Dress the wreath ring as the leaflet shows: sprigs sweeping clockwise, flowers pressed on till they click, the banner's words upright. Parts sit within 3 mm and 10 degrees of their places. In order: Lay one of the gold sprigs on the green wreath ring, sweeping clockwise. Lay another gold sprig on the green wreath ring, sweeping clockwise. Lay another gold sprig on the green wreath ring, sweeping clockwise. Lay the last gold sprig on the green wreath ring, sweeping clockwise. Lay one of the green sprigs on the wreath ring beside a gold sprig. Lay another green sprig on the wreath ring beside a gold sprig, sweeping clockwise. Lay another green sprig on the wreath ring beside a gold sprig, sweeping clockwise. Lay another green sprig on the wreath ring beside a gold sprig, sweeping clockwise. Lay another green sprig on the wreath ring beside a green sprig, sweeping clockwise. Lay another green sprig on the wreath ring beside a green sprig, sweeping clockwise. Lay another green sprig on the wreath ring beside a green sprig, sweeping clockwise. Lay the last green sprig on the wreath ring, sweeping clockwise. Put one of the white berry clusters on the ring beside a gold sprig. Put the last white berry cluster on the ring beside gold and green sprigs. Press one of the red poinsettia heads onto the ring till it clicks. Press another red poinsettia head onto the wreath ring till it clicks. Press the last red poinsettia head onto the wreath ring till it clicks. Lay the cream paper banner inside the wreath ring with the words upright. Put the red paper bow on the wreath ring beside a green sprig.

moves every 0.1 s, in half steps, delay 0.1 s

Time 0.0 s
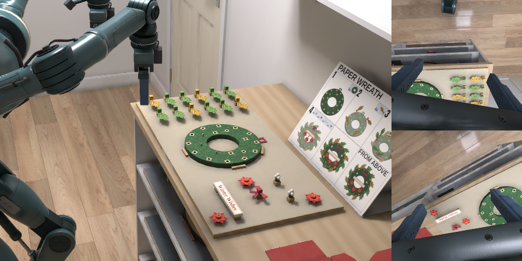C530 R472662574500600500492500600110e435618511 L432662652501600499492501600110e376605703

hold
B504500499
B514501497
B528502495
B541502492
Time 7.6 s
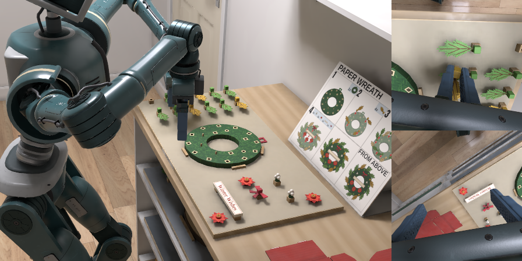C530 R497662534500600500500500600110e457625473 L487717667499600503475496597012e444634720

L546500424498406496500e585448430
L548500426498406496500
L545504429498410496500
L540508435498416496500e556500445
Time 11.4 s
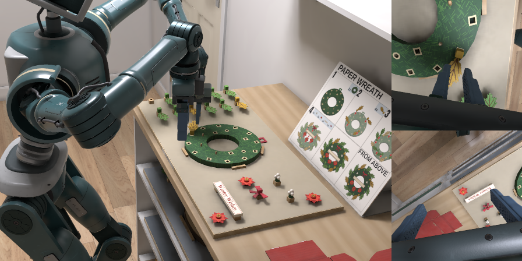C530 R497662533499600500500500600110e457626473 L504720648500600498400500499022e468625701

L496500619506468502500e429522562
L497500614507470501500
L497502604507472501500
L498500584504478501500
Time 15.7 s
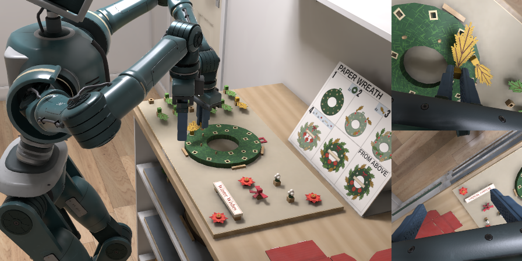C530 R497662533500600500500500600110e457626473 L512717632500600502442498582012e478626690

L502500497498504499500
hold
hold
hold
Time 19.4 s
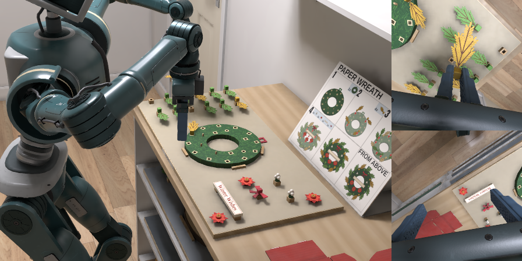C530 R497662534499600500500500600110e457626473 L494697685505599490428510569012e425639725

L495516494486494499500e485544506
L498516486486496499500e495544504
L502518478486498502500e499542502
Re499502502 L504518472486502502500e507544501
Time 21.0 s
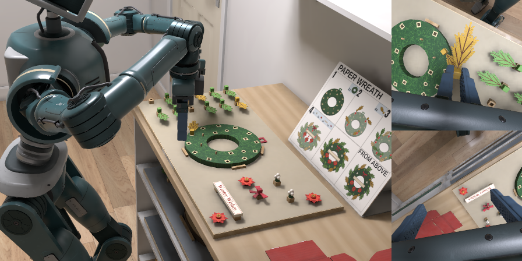C530 R497662534499600500500500600110e457626473 L499704653497593464445529578012e445665721

L507490465510518497500e549476480
L508490471511518496500e542474482
L506490476514516495500e536472483
L506490482514514495500e534468483
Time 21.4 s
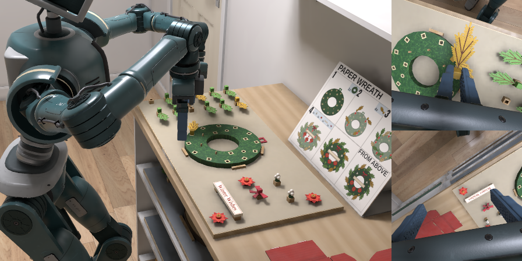C530 R497662534500600500500500600110e457626473 L501702645495596471457524587012e456660717

L505492486514512495500e531462483
Re500506500 L506492492515510497500e526462482
L506490495515510497500e524462483
L507490498514508495500e518468486
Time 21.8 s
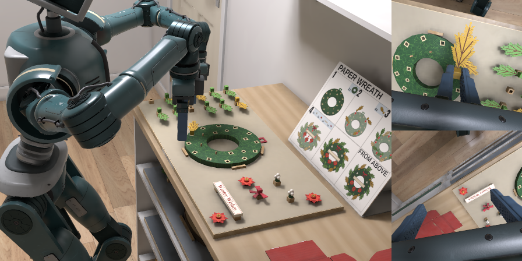C530 R497662533500600500500500600110e457626473 L502700642495598482466515593012e462652713

L506490499514506495500e515470487
L504492501512506497500e514468485
L505494504511506496500e509472489
L505492504508504496500
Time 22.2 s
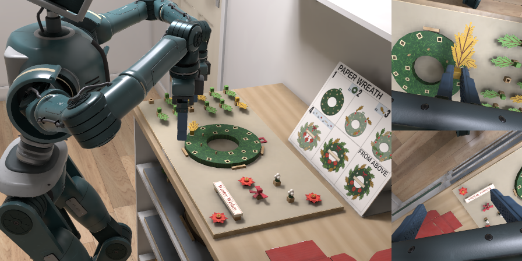C530 R497662534499600500500500600110e457626473 L503698642497600493472506596012e466645710

L503494502507502498500e505482494
L503496502507502498500
L503498502
L502498501503500500500
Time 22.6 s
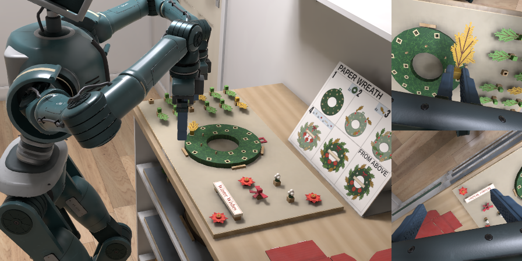C530 R497662534500600500500500600110e457625473 L504697642500600499474501597012e467641708

hold
L500500500
hold
hold
L505508484500504500500e511494489
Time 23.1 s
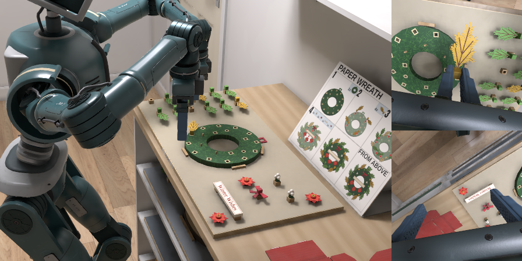C530 R497662534500600500500500600110e457626473 L505696642500600500474500597012e468641708

L511520463500510500500
L518532438500516500500
L524542420498520499500
L530546407498522499500
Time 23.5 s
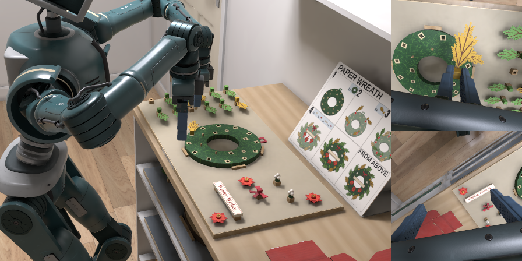C530 R497662534500600500500500600110e457626473 L507700635500600500481500598012e474641702

L532550401498524499500e562518414
L529558404498524499500e554522411
L526562414498522499500
L520552432498518499500
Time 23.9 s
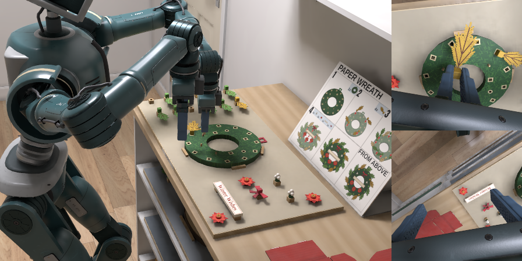C530 R497662533500600500500500600110e457626473 L513712614500600500498500600012e487646684

L516538454498512499500
L508524476498506499500
L502514494
hold
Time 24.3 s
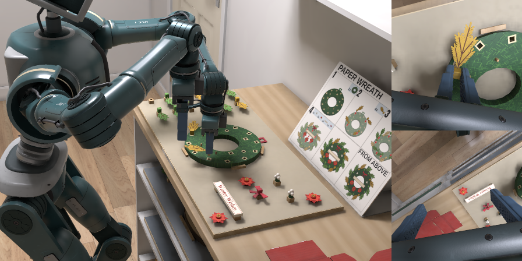C530 R497662533500600500500500600110e457626473 L517721603500600499508501600012e492651673

hold
L500500500
hold
L500502500
L500504500501500498500
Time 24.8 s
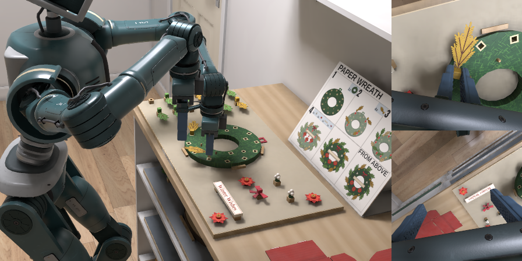C530 R497662534500600500500500600110e457626473 L517721603501600499508501600012e492652673

L499506502
L499508502500498497500
L500512500
L500512500500500500500
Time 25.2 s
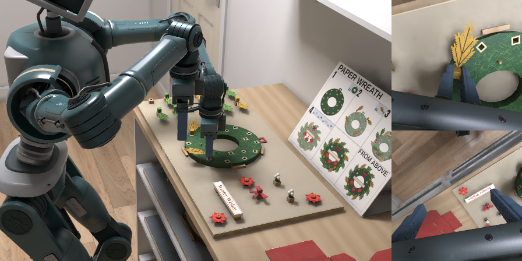C530 R497662534500600500500500600110e457626473 L517723603502600499507501600012e492652673

L500510500
L500510500
L500512500
L500512500
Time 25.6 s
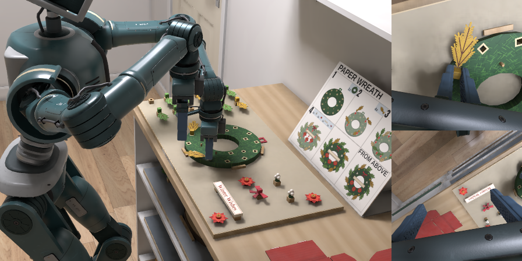C530 R497662534500600500500500600110e457626473 L517725603502600499507501600012e492653673

hold
hold
hold
L500500500500500500509
hold
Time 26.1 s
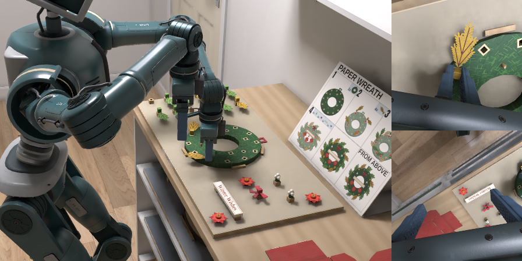C530 R497662534500600500500500600110e457626473 L517727603502600499507501600012e492654673

hold
hold
L500488500
L500466500
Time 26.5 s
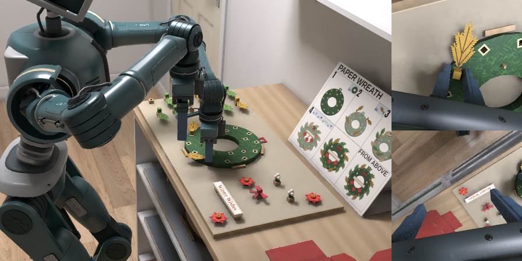C530 R497662534500600500500500600110e457626473 L517726603502600499507501600021e492654673

L500462510500502500500
L498478532500508500500e490478525
L496494558502518501500
L493498583502526501500
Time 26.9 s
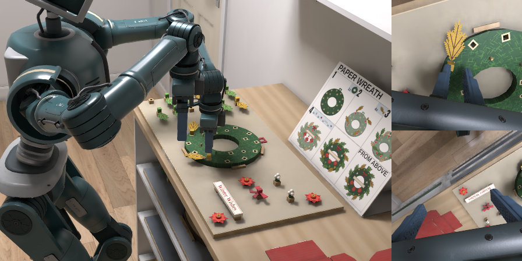C530 R497662533499600500500500600110e457626473 L516721608502600499512500599021e491650676

L490500604502530501500
L490500617503532502500
L491500619503534502500e438494589
L491500619502536501500e432496584
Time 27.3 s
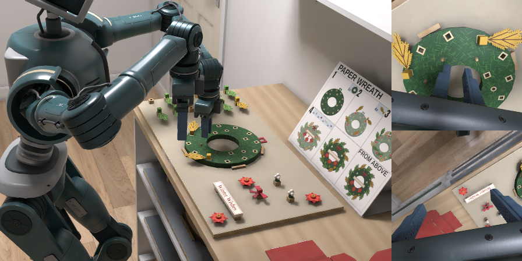C530 R497662534500600500500500600110e457626473 L514720631501600500534499594021e482650693

L490500617502536501500e429500574
L488502620503536502500e424498568
L489500618503536502500
L490498617502534504500
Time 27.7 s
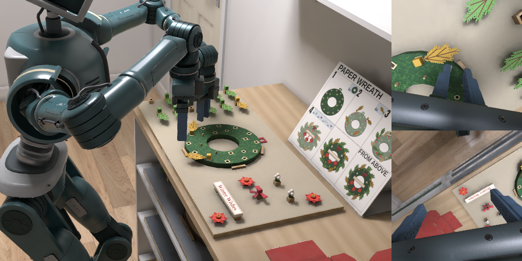C530 R497662533499600500500500600110e457626473 L512721657501600501558498581021e466649710

L489498618502534504500
L491500619502536504500
L492500618503536502500e438498528
L489500618503536502500
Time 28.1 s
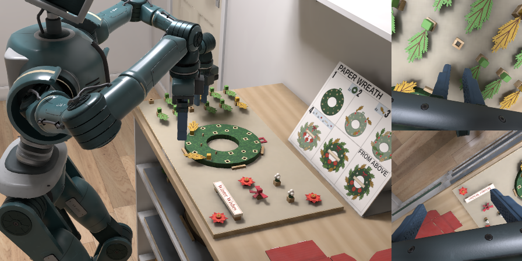C530 R497662534500600500500500600110e457626473 L510720683499600502577499563021e450651720

L490500614502534501500
L491502609500532503500
L493500593500528503500
L494500566502522501500
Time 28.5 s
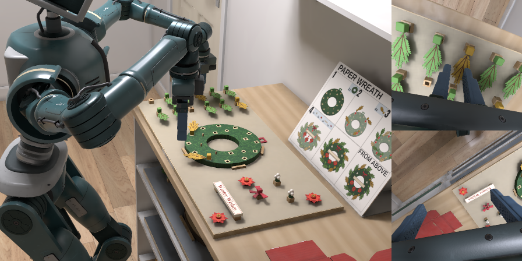C530 R497662534500600500500500600110e457626473 L508720708498600503590500543021e438652725

L496502540502514501500
L499506517
L500508503
hold
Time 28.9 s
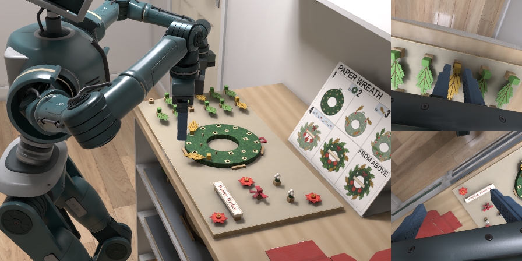C530 R497662534500600500500500600110e457626473 L507721715498600504594501535021e435653725

hold
hold
L504502498
L505506496501500498500
L504516498
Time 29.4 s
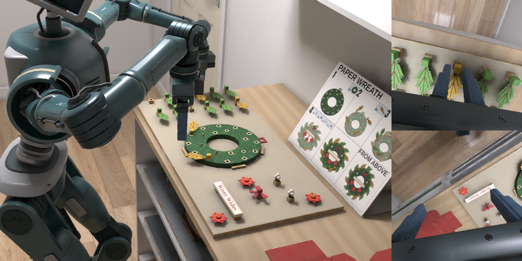C530 R497662534500600500500500600110e457626473 L507722715498600504594500535021e436653725

L501522498500500500493
L500522500
L500516500
L500510500
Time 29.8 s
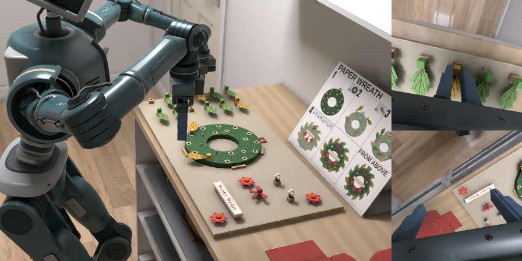C530 R497662534500600500500500600110e457626473 L508726715498600504594500535014e437653725

hold
hold
hold
L500500500500500500497
L500502500
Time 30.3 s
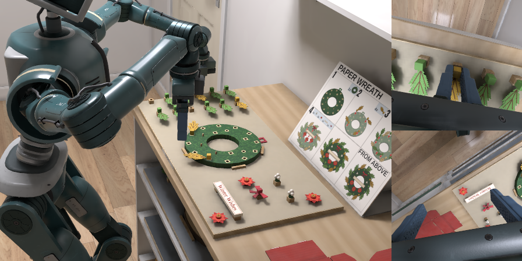C530 R497662534500600500500500600110e457626473 L508727715499600504594500535014e437653725

hold
hold
hold
hold
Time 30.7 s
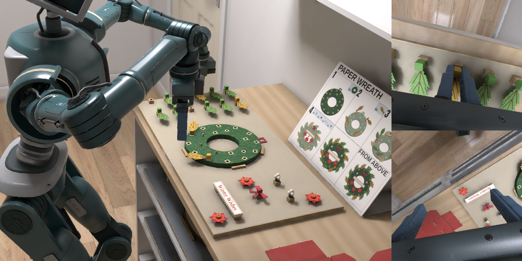C530 R497662534500600500500500600110e457626473 L508727715499600504594500535012e437653725

hold
L500498500
L500492500
L500484500
L500476500
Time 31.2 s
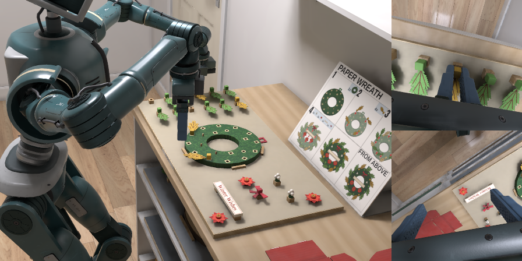C530 R497662534499600500500500600110e457626473 L508727715498600504594500535012e437653725

L500468500
L502464497500498500500
L509470482500490500500
L518476464500480500500
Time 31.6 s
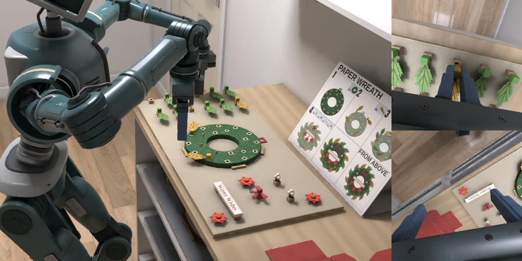C530 R497662534500600500500500600110e457626473 L508720714499600504593500536012e436653725

L532488439500468497500e544488486
L541498418500458497500e558488481
L547500404500450497500e568490474
L550502397500446497500e577492466
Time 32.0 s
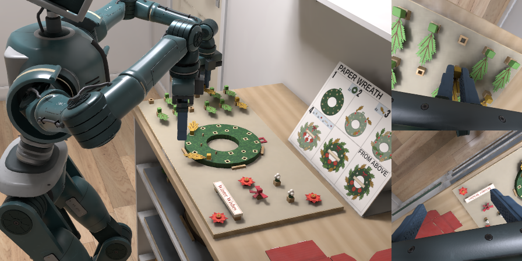C530 R497662534500600500500500600110e457626473 L514717702499600504583499556012e444650723

L551500398498446496500e576490461
L551500398497446498500
L551500398497446498500
L550502397498446499500
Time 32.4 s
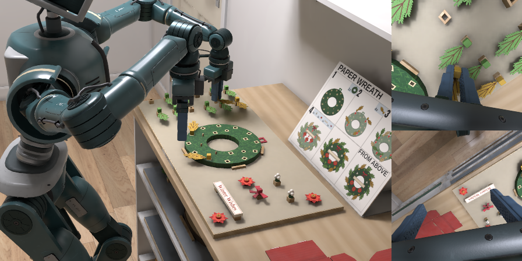C530 R497662533499600500500500600110e457626473 L525717680499600502555499584012e461649714

L548506403498448499500
L544510410500452497500e561498438
L534516430500462497500
L524520453498474499500
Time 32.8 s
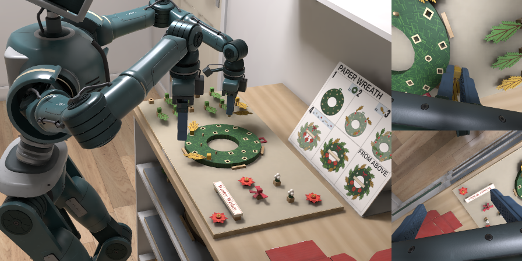C530 R497662534500600500500500600110e457626473 L536718658499600501519499598012e476649701

L512518479498488499500
L504512495
L500506500
L500502500500500500500
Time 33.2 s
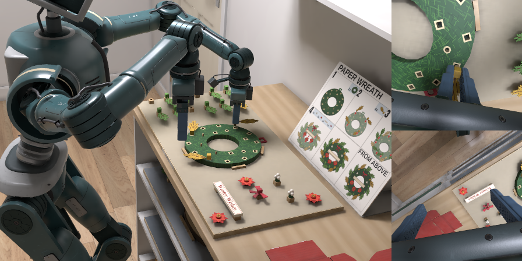C530 R497662534500600500500500600110e457626473 L539722652500600500507500600012e480651696

hold
hold
L502500501
L503500500499500502500
L503504500498500503500
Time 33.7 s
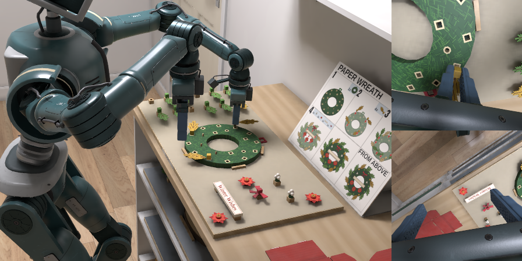C530 R497662534500600500500500600110e457626473 L539722652500600500507500600012e480651696

L503508500
L500510500
L500512500
L500512500
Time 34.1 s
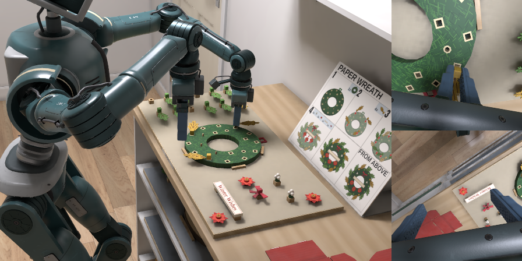C530 R497662534500600500500500600110e457626473 L539723652498600499507501600012e481652695

L500512500
L500512500
L500508500
hold
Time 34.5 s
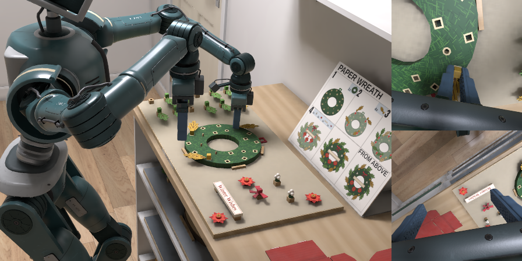C530 R497662534500600500500500600110e457626473 L539726652498600499507501600012e481653695

hold
L500502500500500500510
hold
L500500500
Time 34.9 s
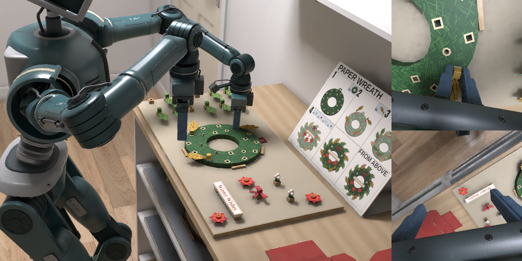C530 R497662534500600500500500600110e457626473 L539727652498600499507501600019e481653695

hold
L500486500
L500466500
L500462510500506500500
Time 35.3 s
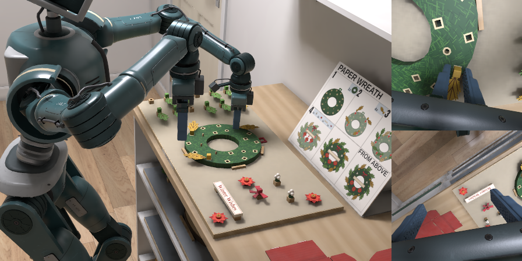C530 R497662534499600500500500600110e457626473 L539725652498600499507501600022e481653695

L503478525500516500500
L506492548500532500500
L506498571502546501500e478494526
L506500586502556501500e476494527
